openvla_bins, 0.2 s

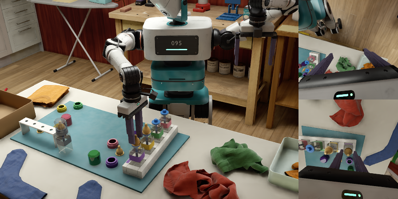R -52 143 1314, 5 88 48, -52 43 -73, 41. L 444 -160 1475, 5 88 48, 99 1 -13, 128. Base. Camera 916, -5 -88 -48

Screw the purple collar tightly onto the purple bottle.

124 107 117 128 122 125 128 128 128 128 128 128 128 255 128 128 128
